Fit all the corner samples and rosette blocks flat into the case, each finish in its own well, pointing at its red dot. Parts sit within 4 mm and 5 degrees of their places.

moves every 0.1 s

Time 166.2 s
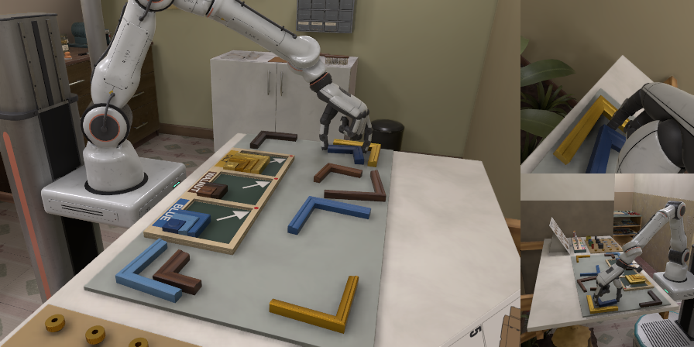C525 R565615541501600500598499479062t522509677i521624678m509562591r486558582l469559574e438509523

R499497499t500516500i501484500m500502498r500502498
R499494499
R499486499t501519499i502481499r499502499
R499477499
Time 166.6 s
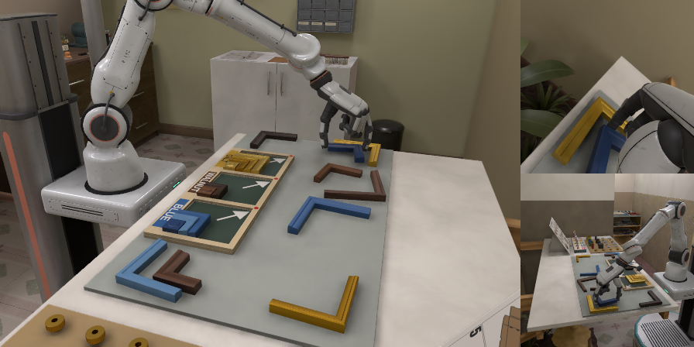C525 R565612541501600500598499479064t521509677i521624678m509564589r486560580l469559572e437509523

R498471498t501520499
R495470496t501519500i501482500
R488476489t500517500i500484500
R479485479501501500500t500515500i500485500
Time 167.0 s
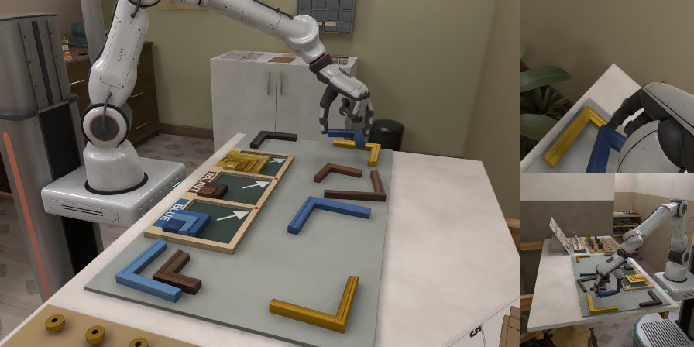C525 R563601538501600500598499479064t521509677i522624678m509564589r485561580l469559572e431506522

R470493468501502500500
R462497460500502500500t501517499i501483500
R458499458500502501500
R457499456499502501500
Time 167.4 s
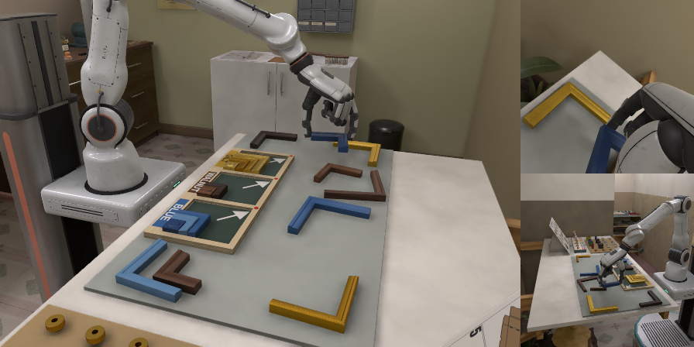C525 R548599522502600501597499477064t522509677i521624678m509564589r485561580l469559572e415502517

R458499456499503501500
R457500455500503501500t500515500i501484500
R457500456500502501500t500514500i501485500
R458499456499502501500t500513500i501486500
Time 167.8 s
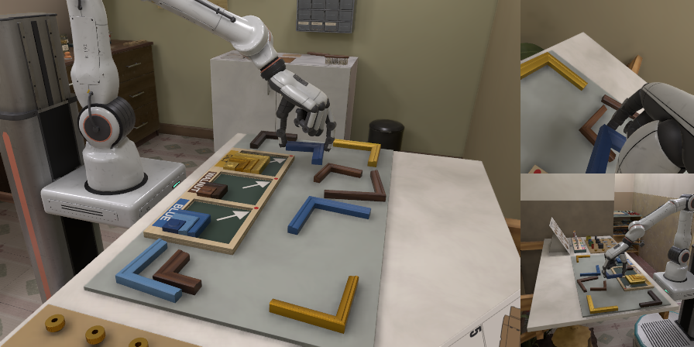C525 R529599503502600501596498473064t521509677i521624678m509564589r485561580l469559572e398501516

R458499456499503502500
R458500456499503502500
R458500456499502501500t500514500
R458500456499502501500
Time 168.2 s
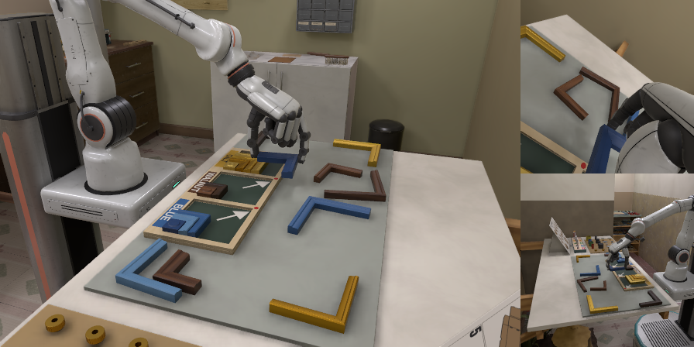C525 R511599484502600501595498470064t521509677i521624678m509564589r485561580l469559572e384503522

R457499455499503502500
R458499455499503502500
R459500456499502501500
R458501455499502501500
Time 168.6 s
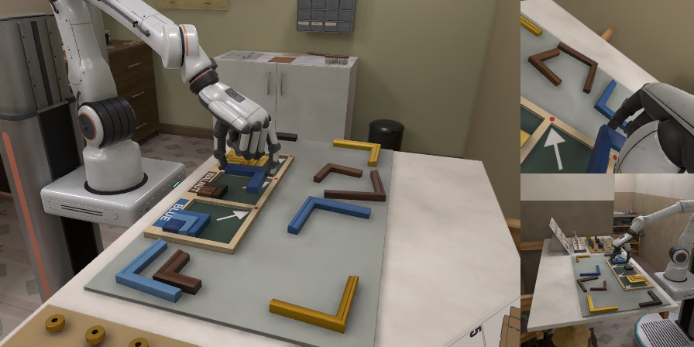C525 R495599467502600501594498466064t521509677i521624678m509564589r485561580l469559572e381505532

R460501457500503502500
R462502460
R469505467499502502500
R478509476
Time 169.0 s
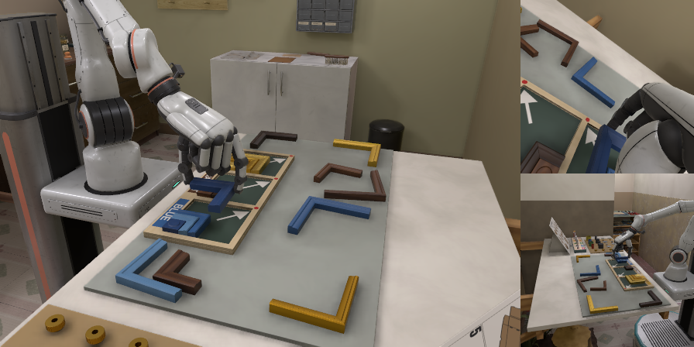C525 R477600449502600501593498463064t521509677i521624678m509564589r485561580l469559572e387504536

R488512486
R495514494
R499511498
R500506500
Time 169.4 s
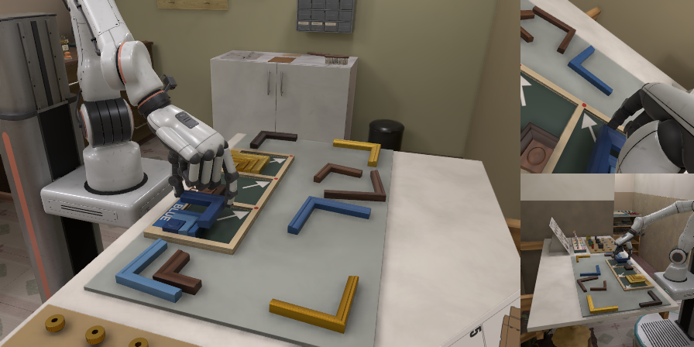C525 R473606444501600500593499462064t521509677i521624678m509564589r485561580l469559572e390503533

R500502500
hold
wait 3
R500500500
R501500500
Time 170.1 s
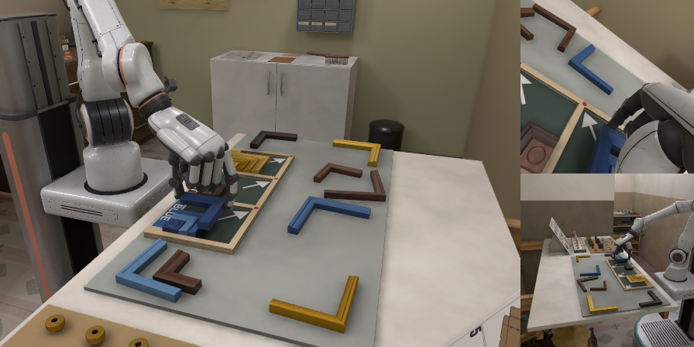C525 R473606444501600500593499462064t521509677i521624678m509564589r485561580l469559572e390503533

hold
R500500500
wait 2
R500502500
R500506500500501501500
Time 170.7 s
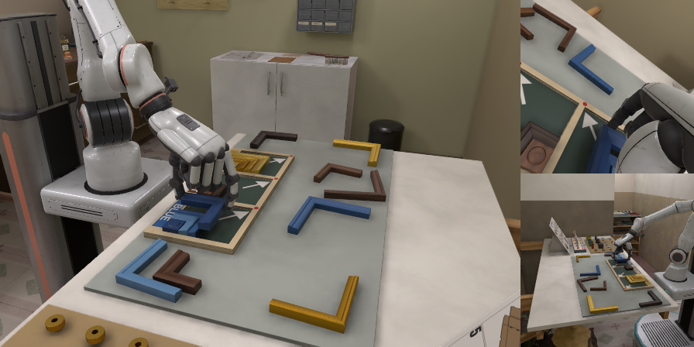C525 R473607444501600500593499462064t521509677i521624678m509564589r485561580l469559572e390503533

R500510500501501502500
R500511500
R500509500
R500505501
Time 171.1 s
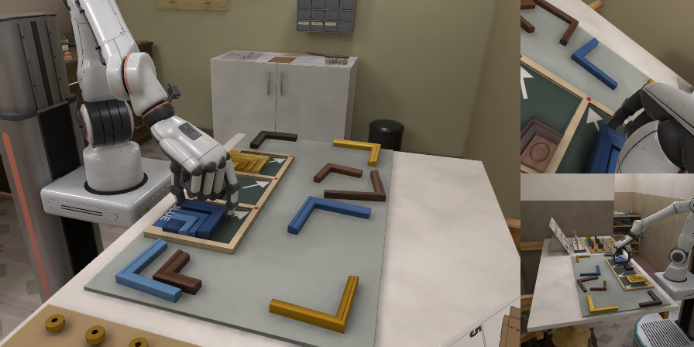C525 R473612444499600501592501462064t521509677i521624678m509564589r485561580l469559572e392502530

R499502500
R498501499
R497500499t500506500i500493500
R497500499t500499500i500501500
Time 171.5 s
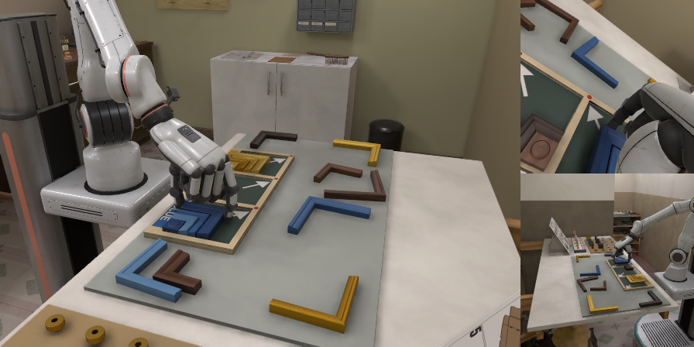C525 R472612443499600501592501462064t521509677i521624678m509564589r485561580l469559572e392502530

R498500499500500501500
Rt500498500i500501500
Rt500498500i500501500
Rt500496500i500503500
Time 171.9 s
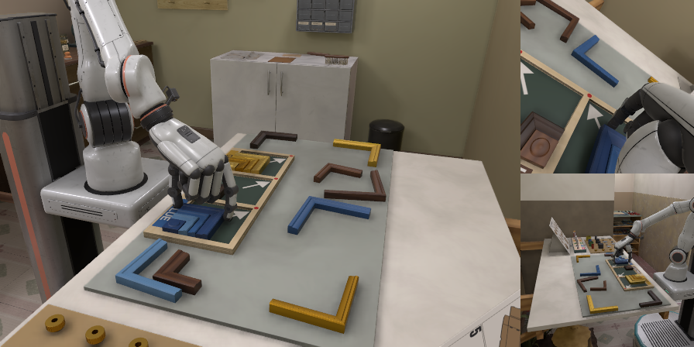C525 R472612443498600501592502462067t521507677i521627678m509564589r485561580l469559572e392502530

Rt500495500i500505500m500498507r500500504l500500503
Ri500503500m500499508r500497508l501497507
Rt500498500i500501500m500499508r500498505l501498505
R500499500i500499500m499500509r500498507l501497507
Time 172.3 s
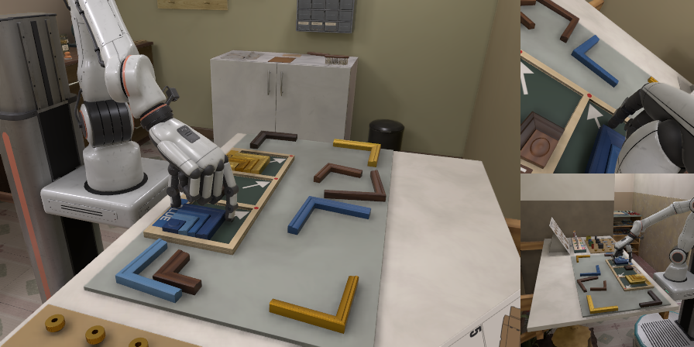C525 R472612443498600501592502462073t521502677i521631678m509563597r485559586l469557578e392502530

R500497500m499499508r500498507l501499506
R500490500r501498505l501499505
R500483500t500501500i500498500m500500503r500499504l501500503
R500479498t500505500i500494500
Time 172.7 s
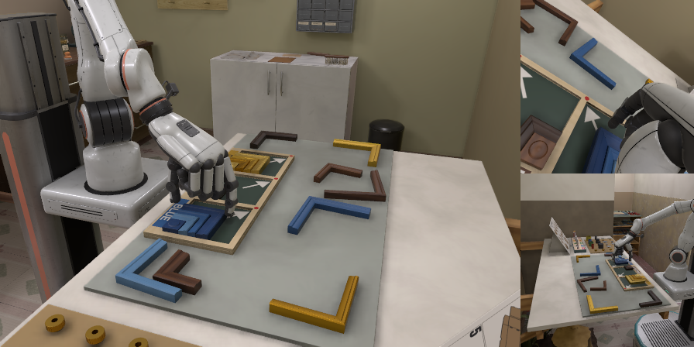C525 R472609443498600501592502462073t521502677i521630678m508562604r486557592l470556584e391503532

R500477495i500494500r500500501
R499480486t500505500i500494500
R498487474t500505500i500496500
R497494462500500499500t500502500
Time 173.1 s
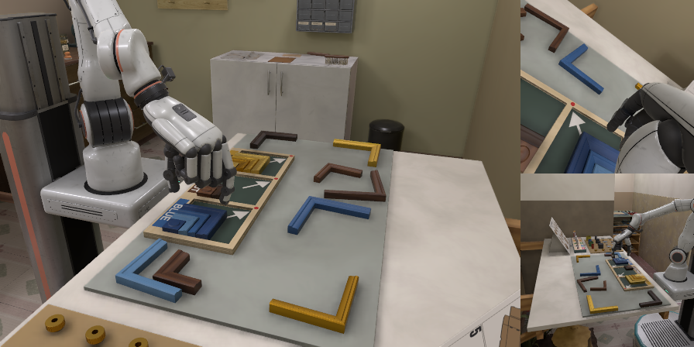C525 R471600437498600500592502462063t521508677i521622678m509562606r486557594l470556585e393502530

R496498453t500507500i500493500m500500498r500500498l500500498
R495502448499500499500t500502500i500500501m501500500r500501500l500500499
R495505447499499499500i500501500m500500501
R495508447499499498500i500503500m500500501r500500501l500500501
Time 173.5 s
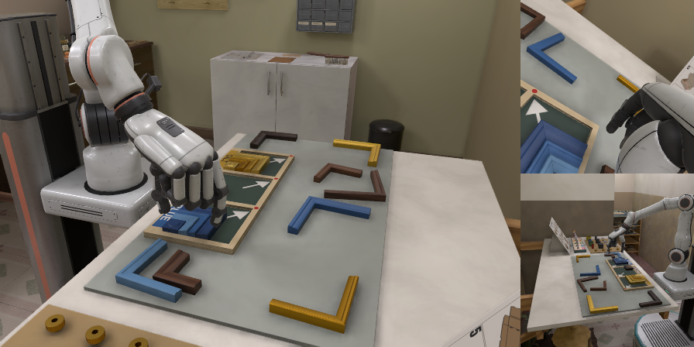C525 R470601415500600500593500463058t521512677i521620678m509562605r486557593l470556584e402501513

R495511448
R496513453498500499500
R497512461
R497508473498501499500
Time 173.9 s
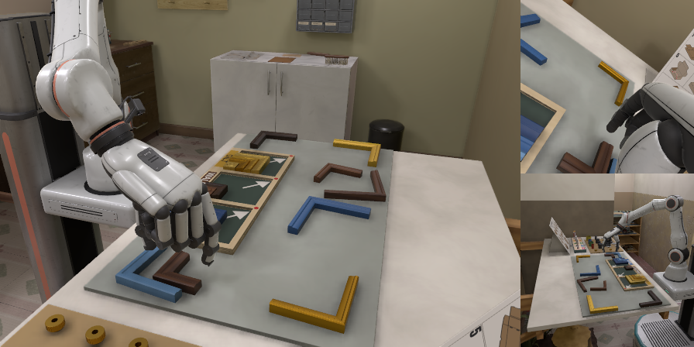C525 R468606394501600500593499463059t521512677i521621678m509562606r486557594l469556585e407504493

R498504486
R500501495498500499500
hold
hold
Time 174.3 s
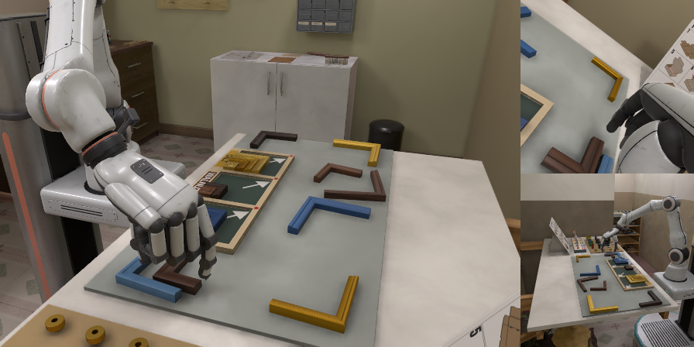C525 R467607390502600499593498463059t521512677i521621678m509562606r486557594l469556585e408505490

hold
hold
hold
R500499502
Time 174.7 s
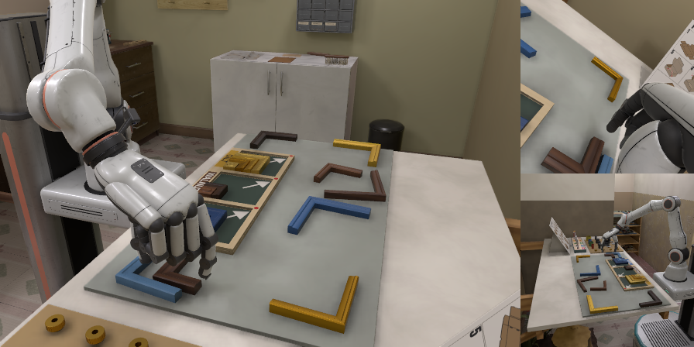C525 R467607390502600499593497463059t521512677i521621678m509562606r486557594l470556585e408505490

hold
hold
hold
R499504500
R499509500
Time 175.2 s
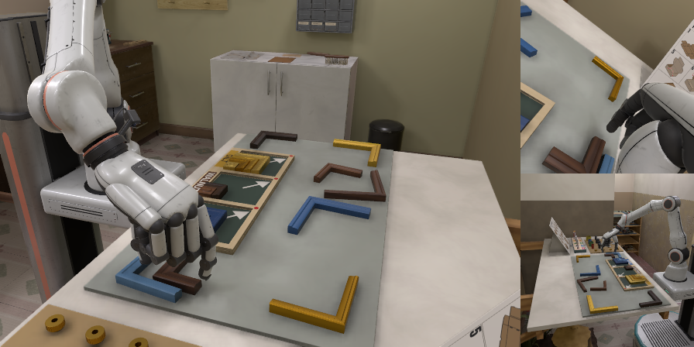C525 R467608390502600499593497463059t521512677i521621678m509562606r486557594l470556585e408505490

R499512501
R499512501
R500510501
R500507501t500503500i500497500
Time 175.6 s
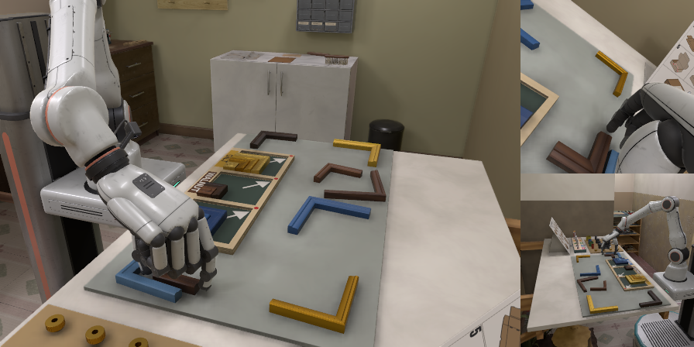C525 R467614390502600499593497463059t521512677i521621678m509562606r486557594l470556585e408506488

R500504501t500505500i500495500
R500502501t500505500i500495500
Rt500505500i500495500
Rt500504500i500495500
Rt500499500i500499500
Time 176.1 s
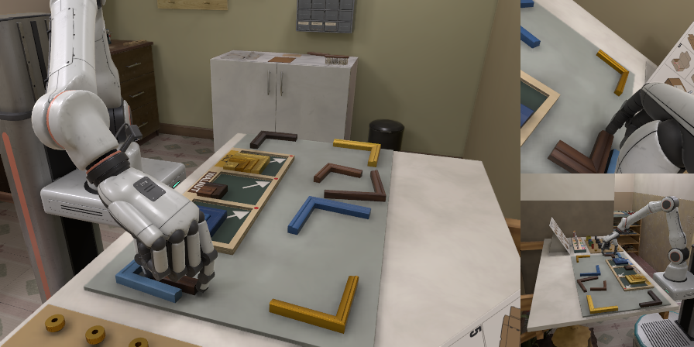C525 R467615390502600499593497463051t522516677i521615678m509562606r486557594l470556585e408506488

Rt500506500i501494500m500500498r500500499l501500499
Rt500514499i501487499m500499495r500500496l501500496
R499497500t501519498i502482498
R499493500m500500495r500500496l501501496
R500484501t501520498i501481498m500500495r500500496l501501496
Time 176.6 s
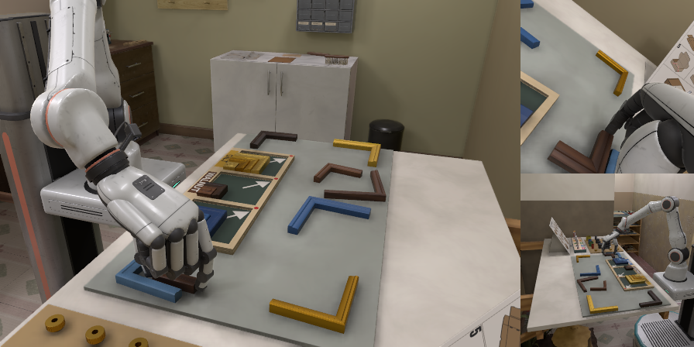C525 R467614390502600499593497463048t522519677i522614678m509561600r486557590l470556581e408506488

R500477501t501519498r500500496
R500473502500502500500m500500496r500501496l500501497
R501473505500504500500t501518498i502482498m500500496r500501496l500501497
R502479511500510500500t501517498i502483498m500500496r499501496l500501497
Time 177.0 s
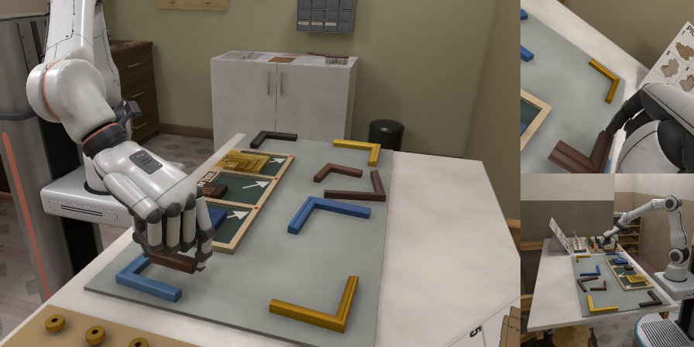C525 R467603391503600498592497460048t522518677i521613678m509562594r486558585l470557576e407504494

R503488518500517500500t501516498i502484498m500500496r499501496l500501497
R503495521500519500500m500501497
R503498521500520501500r500502498l500501498
R503500520500520501500t501515499i501485499m500502498
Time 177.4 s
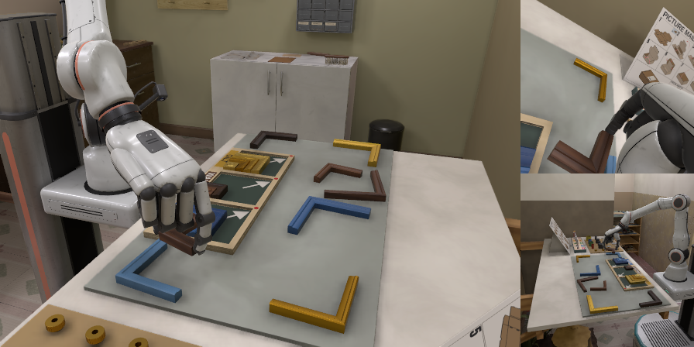C525 R468600399502600498577497436048t522518676i522613678m509562590r486559581l469559573e404501508

R503500519500518501500i501486499r500502499l500501499
R503500517500516501500r499502499
R503499516500515501500
R503499516500515500500
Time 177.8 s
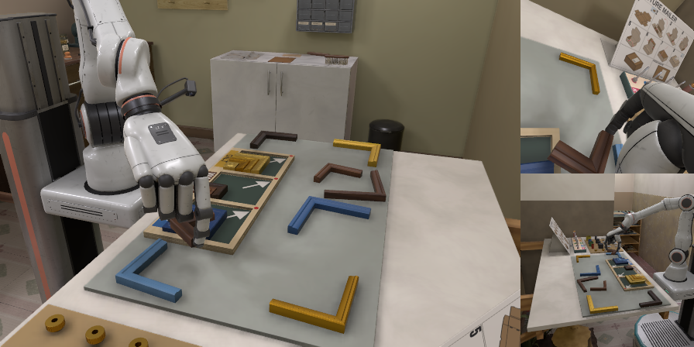C525 R470600406501600498560498420049t522518677i521614678m509564589r486561580l469560572e400501517

R503499516500515500500
R503499515500515501500
R503499515500516501500
R503500517500518501500
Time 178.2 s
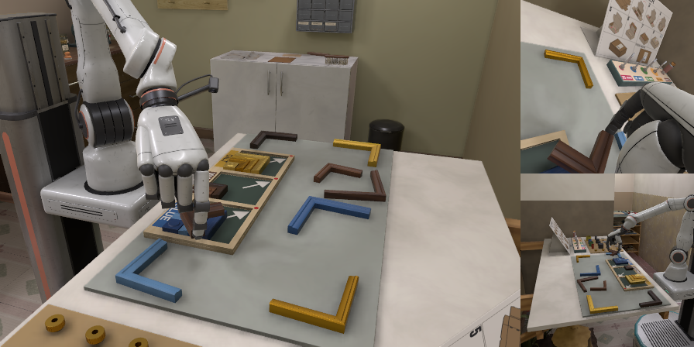C525 R471600414501600498537498407049t522518677i521614678m509564589r485561580l469560572e396501522

R503500518500519501500
R503500522500522501500
R504500526500526501500
R505499529500530500500
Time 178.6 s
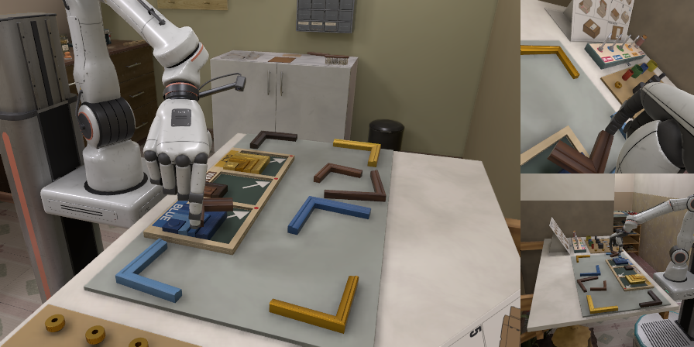C525 R473600423500600497504497400049t522518677i521614678m509564589r485561580l469560572e393501522

R505499531501532500500
R505500532502533501500
R506501533502533501500
R506501533502533501500
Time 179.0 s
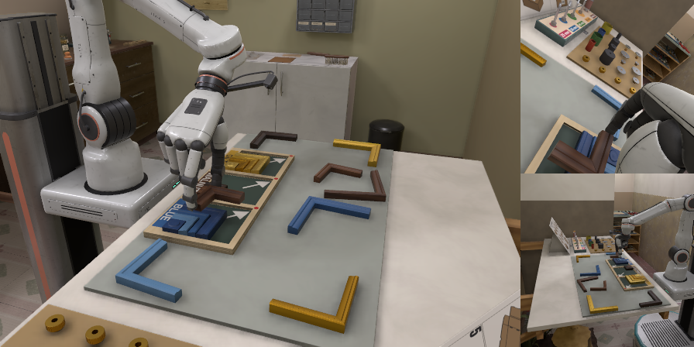C525 R475599437500600496456497410049t522518677i521614678m509564589r485561580l469560572e399501517

R506501533502533501500
R505501534503533501500
R505501534503533501500
R505501534503534501500
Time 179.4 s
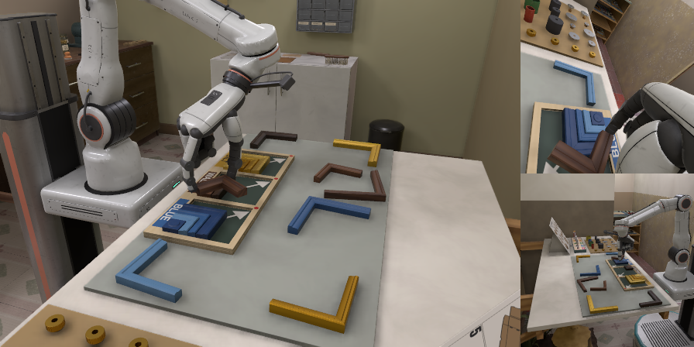C525 R477599452499600497418497443049t522518677i521614678m509564589r485561580l469560572e411502512

R506502534503533500500
R506501534502533500500
R505501534502533500500
R505502533503532499500
